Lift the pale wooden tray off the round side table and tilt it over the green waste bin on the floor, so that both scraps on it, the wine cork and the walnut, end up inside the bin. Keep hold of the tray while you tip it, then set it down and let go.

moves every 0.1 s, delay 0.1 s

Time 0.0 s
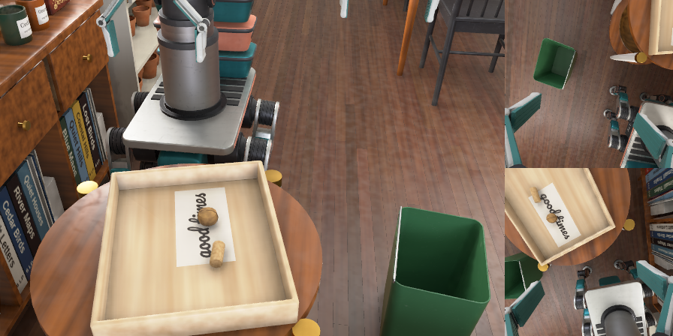C537 R458595453500600500401500514144e376528473 L563587480500600500401500514144e588490554

hold
L499501496499500499500
L497502491498499498500e505503491
L494505483497499497500e511508482
L490508474495498495500e518514472
L486512465493498494500e523520459
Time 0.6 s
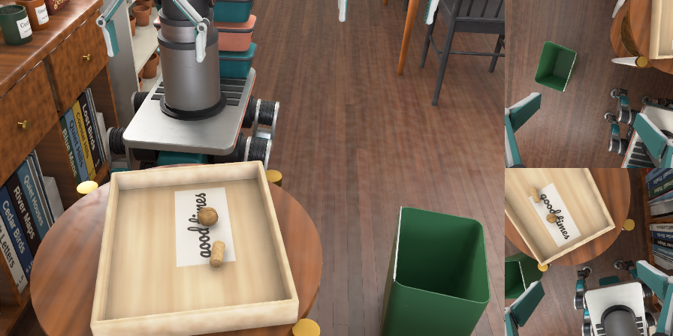C537 R458595453500600500401500514144e376528473 L561589476503600497401504513144e590492549

L482514458491498493500e517516449
L478517454491497493500e504505441
L475519451490497493500e489494436
L471522451490497494500e484497431
L468525451491497495500e483503430
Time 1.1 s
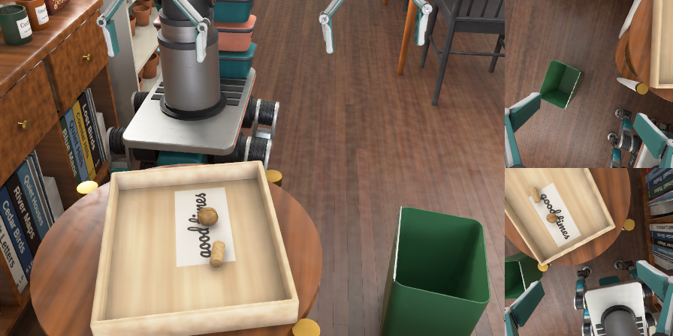C537 R458595453500600500401500514144e376528473 L552596457515598486402516508144e590493524

L466527453491497497500e484512430
L465529453491497498460e483519431
L462530454492497499460e484527432
L461531456493497499460e485535433
L460534457494497501460e486542437
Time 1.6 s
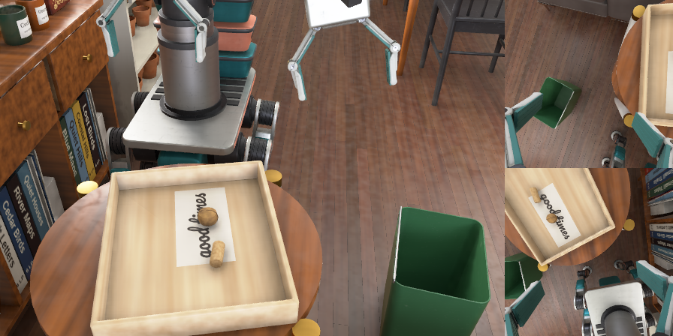C537 R458595453500600500401500514144e376528473 L537608438521595477402521501119e582500494

L460536458494497502460e485543443
L460537460495496504460e485548448
Re500500500 L460538462497496506460e486550454
L461539465498496508500e485547461
L463541467500495510500
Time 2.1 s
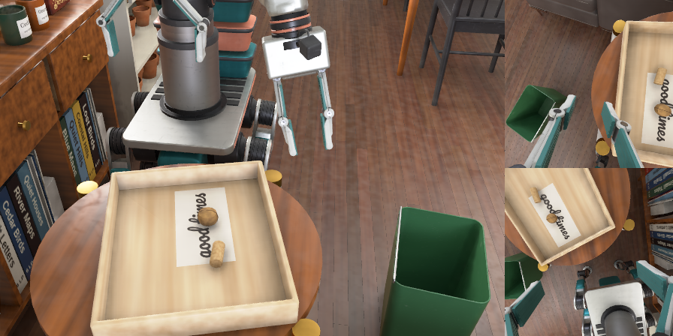C537 R458595453500600500401500514144e376528473 L521623422518595474402517494047e574519472

L468538471501495511500
L473534476502496512500
L481527482502497511500
L487520487502498509500
L493512493501498506500
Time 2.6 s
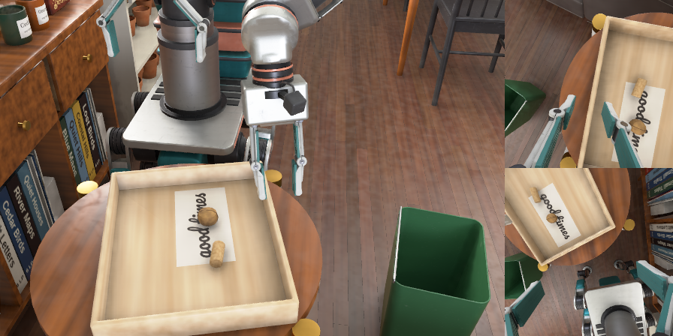C537 R458595453500600500401500514144e376528473 L510636412506597478401503487047e569530464

L496506496
L499503499
hold
hold
hold
L500504500
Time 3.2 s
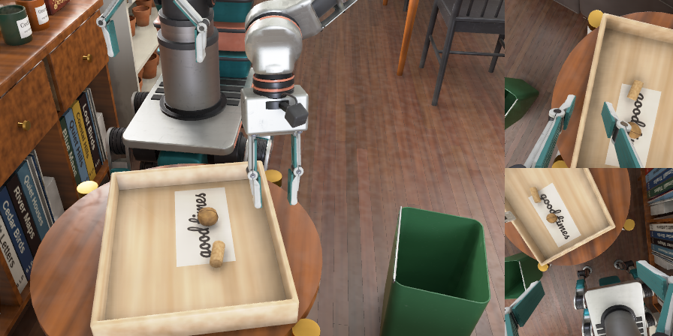C537 R458595453500600500401500514144e376528473 L509638411503598478401500486047e569531463

L500510499e500510497
L500520498e499515495
L500528497
L500531497
L500530498
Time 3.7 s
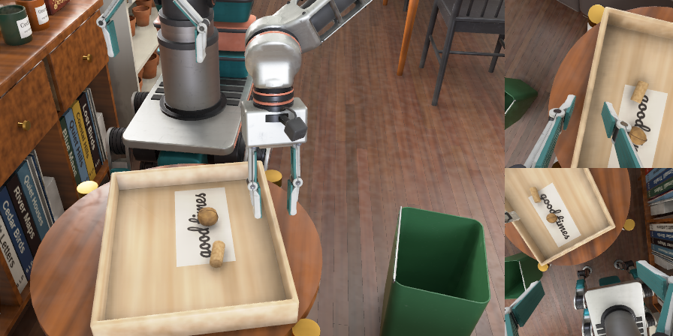C537 R458595453500600500401500514144e376528473 L509646410503598479401500486047e568537461

L500526498
L500523498
L500516498
L500511499
L500506499
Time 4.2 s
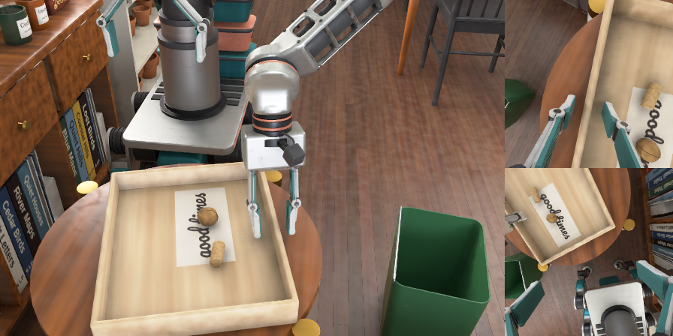C537 R458595453500600500401500514144e376528473 L509655410503598478401500486047e566541459

hold
hold
L500500500500500500460
L500500501500500500460
L500500501500500500460
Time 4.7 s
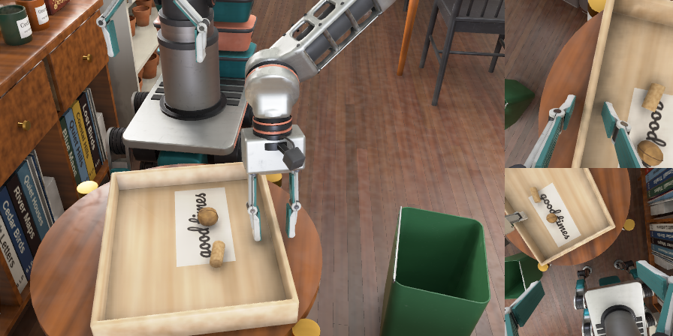C537 R458595453500600500401500514144e376528473 L509655410503598478401500486047e566542459

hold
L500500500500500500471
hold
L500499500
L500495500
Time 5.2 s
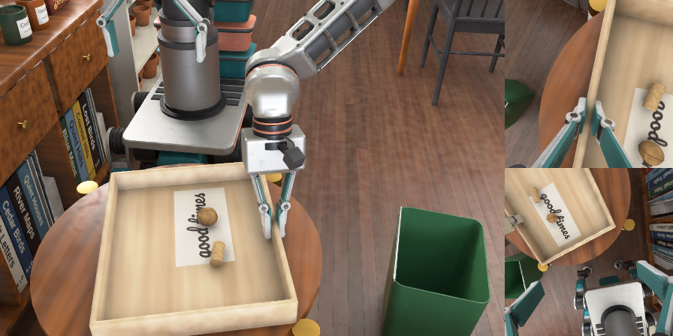C537 R458595453500600500401500514144e376528473 L509656410503598478401500486010e566542459

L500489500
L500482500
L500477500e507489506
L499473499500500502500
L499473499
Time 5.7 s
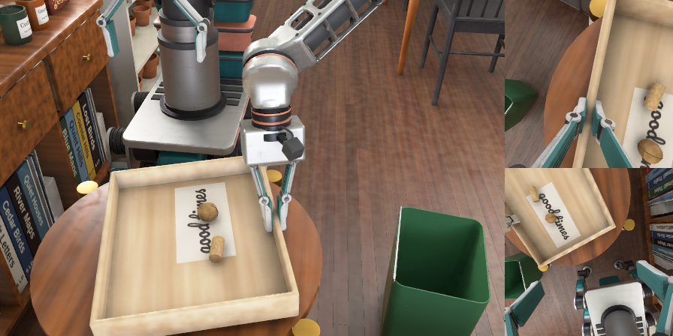C537 R458595453500600500401500514144e376528473 L509649410504598478401501487012e567538460

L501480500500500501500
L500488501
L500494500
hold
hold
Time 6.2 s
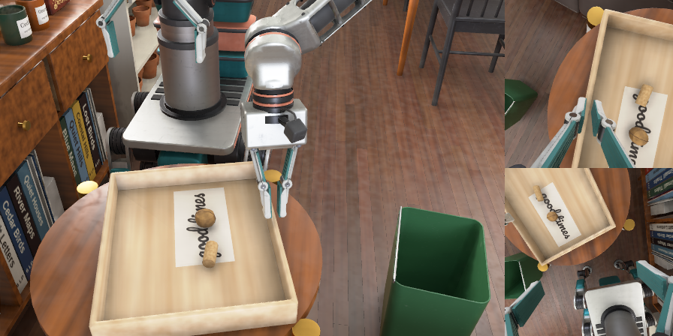C537 R458595453500600500401500514144e376528473 L509643410503598478401500487012e568535462

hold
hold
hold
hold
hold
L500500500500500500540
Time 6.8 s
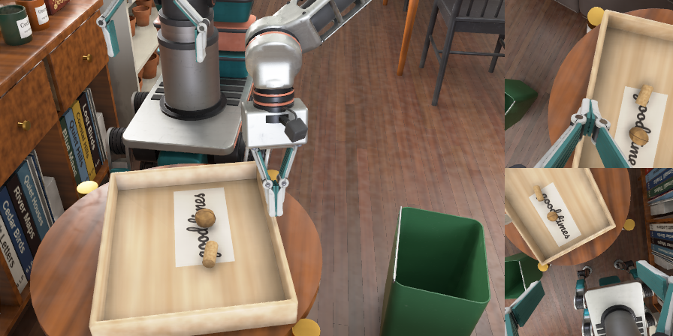C537 R458595453500600500401500514144e376528473 L509643410503598478401500487000e568535462

L500500500500500500540
L500500500500500500540
L500500500500500500529
hold
hold
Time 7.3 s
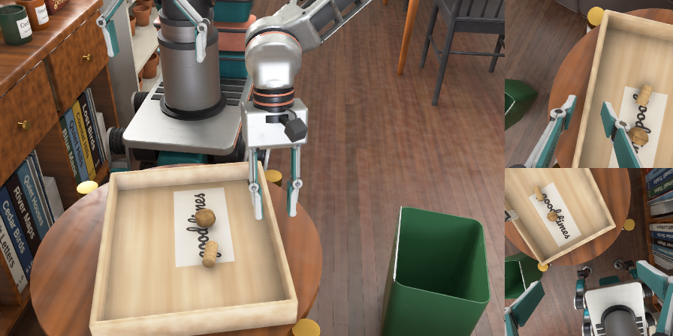C537 R458595453500600500401500514144e376528473 L509643410503598478401500487048e568535462

L499502500
L499506500
L499513500
L499520500
L499525500e498516495
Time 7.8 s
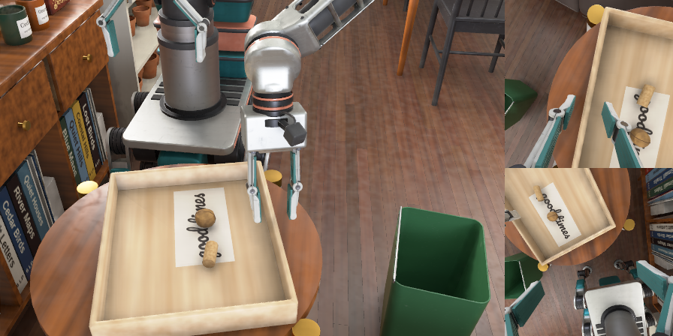C537 R458595453500600500401500514144e376528473 L509647410503598478401500487048e567537461

L499525499
L499522500
L499515499
L500510500
hold
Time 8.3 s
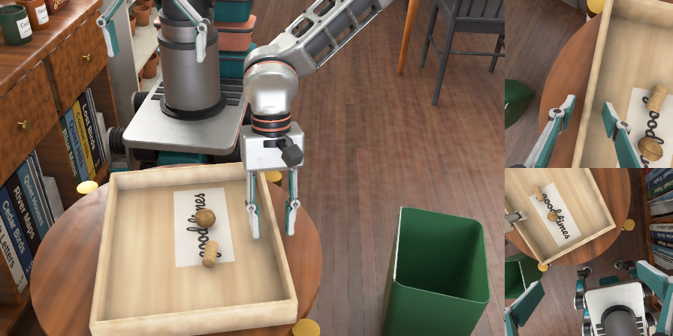C537 R458595453500600500401500514144e376528473 L509655409503598478401500487048e566542459

hold
L500501500
L500500500500500501460
L500500500500500501460
L500500500500500500460
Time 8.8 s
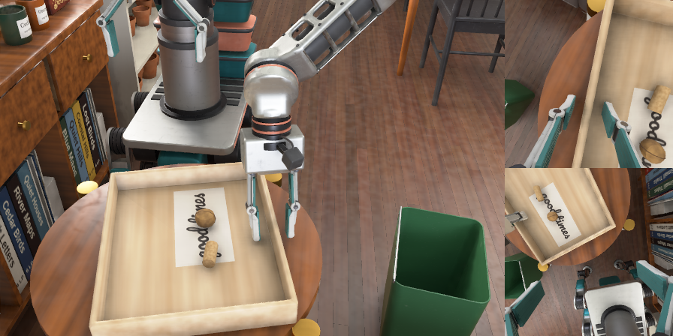C537 R458595453500600500401500514144e376528473 L509655409503598478401500487040e566542459

L500500500500500500460
hold
hold
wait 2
L499498500
L499493500
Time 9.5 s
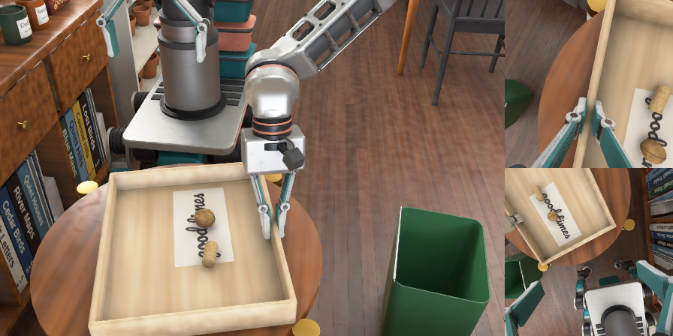C537 R458595453500600500401500514144e376528473 L509656409503598478401500487010e566542459

L499487500
L500480500
L500476500
L499472500
L499474500e511490508
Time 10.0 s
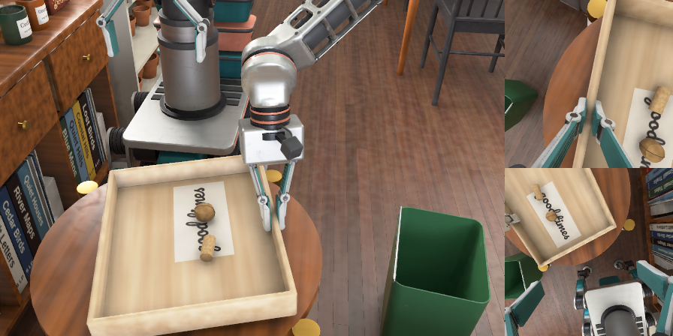C537 R458595453500600500401500514144e376528473 L509648409505598479401502487010e565537460

L500479500e510494507
L500487500e508498505
L500492500
hold
hold
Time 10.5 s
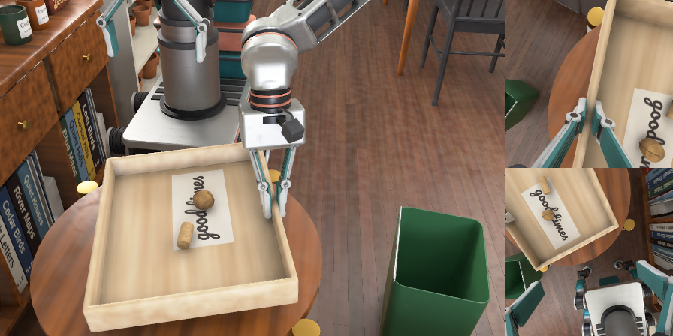C537 R458595453500600500401500514144e376528473 L509643409505598479401502487010e567535461

L499499500499500504500
hold
hold
L500498500500500503500
hold
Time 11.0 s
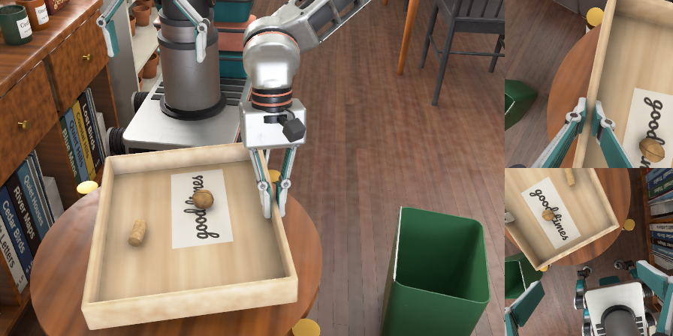C537 R458595453500600500401500514144e376528473 L509643409503598478401500487010e568535462

hold
L504494503499501503500
L510489505499503503500
L520483510499507503500
L529480515500510503500
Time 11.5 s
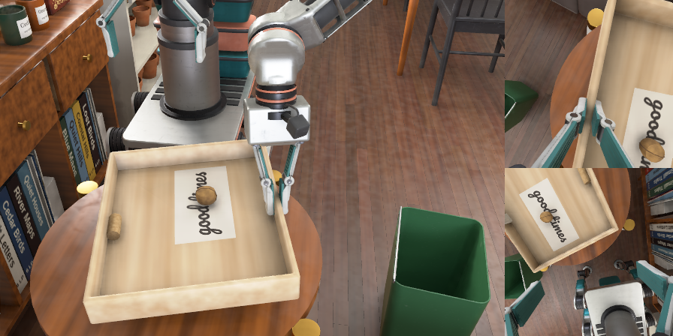C537 R458595453500600500401500514144e376528473 L512640411502597478400500490010e572534464

L539477520500514502500
L547476523500518502500e554503546
L553476526500521502500e558510555
L558477528500522502500e558516562
L561479529500523502500e556525568
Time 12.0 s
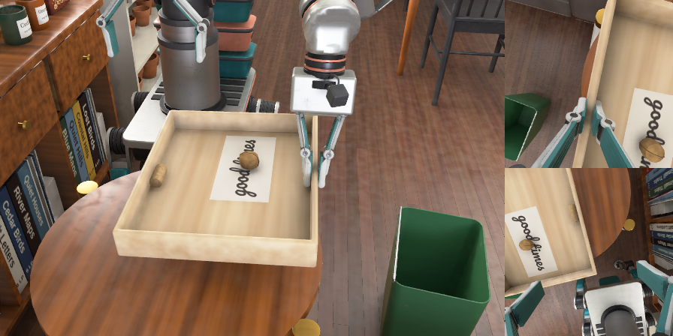C537 R458595453500600500401500514144e376528474 L531631420496597478402500518010e594535484

L562481529500523502500e551533571
L563485529500523502500e543541571
L563489529500522501500e534543568
L564494529500522500500e525545562
L564499528501521498500e517544554
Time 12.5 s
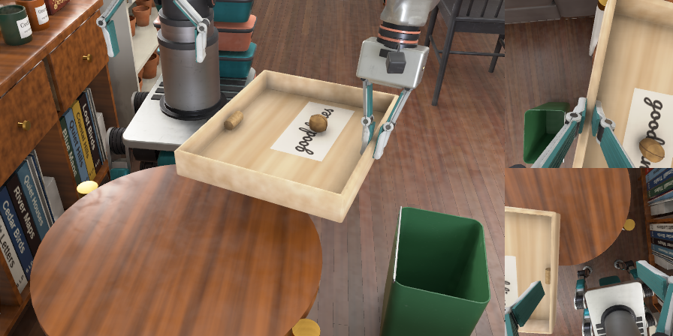C537 R458595453500600500401500514144e376528473 L558625431489597480414500551010e613550513

L563504527502520494500
L561507525502518491500
L557510523502516487500
L552512521501515484500
L547515519501514482500
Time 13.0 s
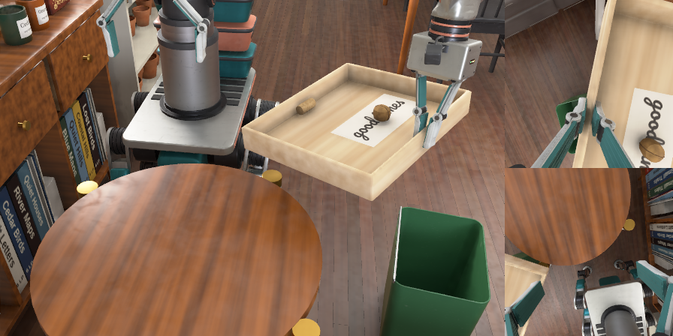C537 R458595453500600500401500514144e376528473 L582628441499598482432512572010e616566531

L544516518500512480500
L541517516500511480500
L538517515499510480500e498509517
L535517514499510479500e498508517
L533518513498509479500e497509518
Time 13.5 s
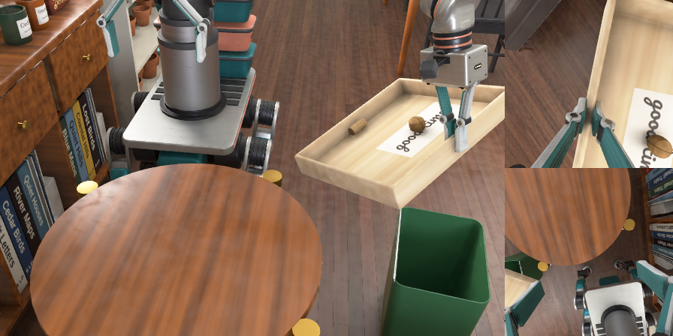C537 R458595453500600500401500514144e376528473 L599636447525594475452534581010e615573541

L531518512497508479500
L529519512496508480500
L526518512496507480500
L524518511496507480500
L521517509495506481500
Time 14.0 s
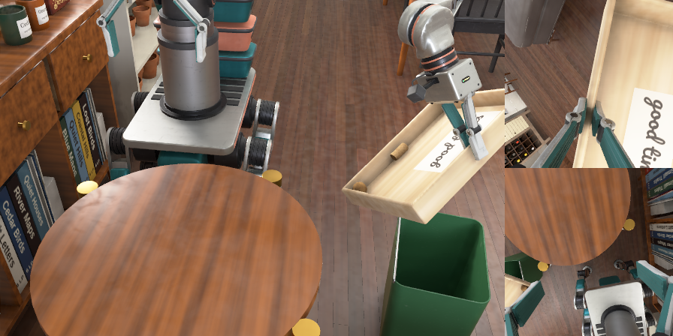C537 R458595453500600500401500514144e376528473 L610643451547580464473552581010e613578550

L519516509495506481500e498500508
L517515509495506481500e499498502
L514514508495505481500e500499499
L512513507494505481500
L509510507493505481500
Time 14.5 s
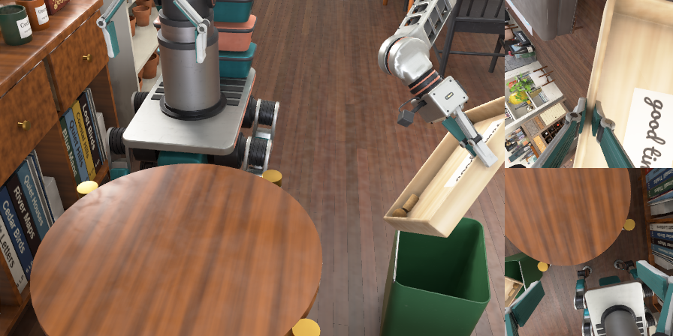C537 R458595453500600500401500514144e376528473 L618651454566557450499566575010e612581555

L505508508494505482500
L501505507494504482500e494518496
L495501507493503482500e490525498
L489497509492502481500e487530502
L482495511492502482500
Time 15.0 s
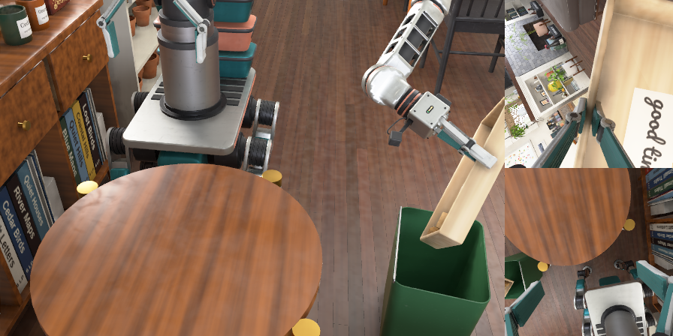C537 R458595453500600500401500514144e376528473 L619653457574533441520572566010e610586556

L478495513492502482500
L475498513493501483500
L474499514492500482500
L472502515492500483500
L470505516492500483500
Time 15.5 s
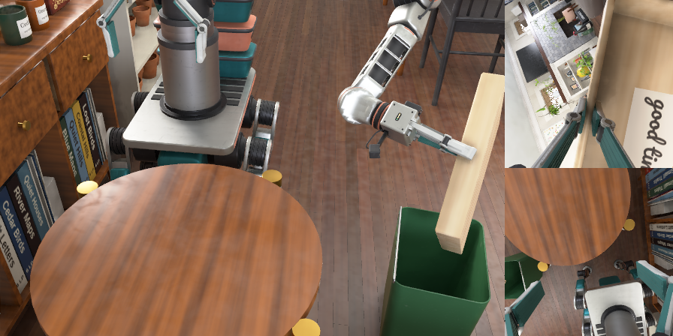C537 R458595453500600500401500514144e376528473 L609652463578502438541573555010e599605561

L468508517492500483500
L467510518492500483500e467537504
L467512518492500483500
L468513517493500483500
L470513516494500485500
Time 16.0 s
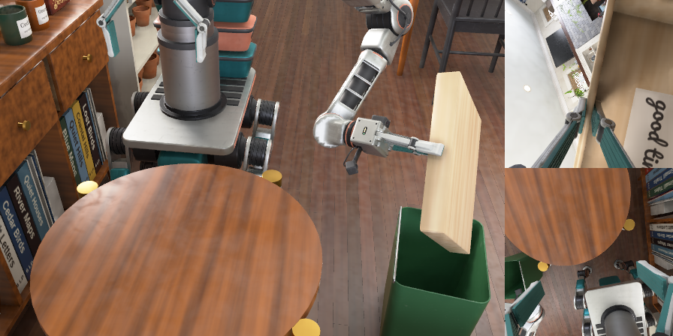C537 R458595453500600500401500514144e376528473 L597656470576478439556569546010e588618564

L473513515495500487500
L478511512496500490500
L484508508498500492500
L491504504
hold
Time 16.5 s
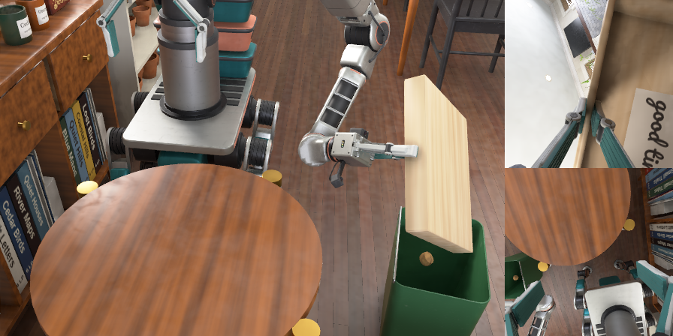C537 R458595453500600500401500514144e376528473 L587662475572463442566563541010e574629565

hold
hold
hold
hold
hold
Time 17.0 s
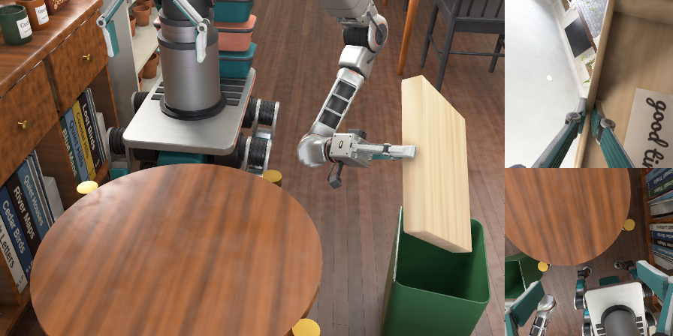C537 R458595453500600500401500514144e376528473 L587662475572463442566563541010e574629565

hold
hold
hold
hold
L505495497502500500500
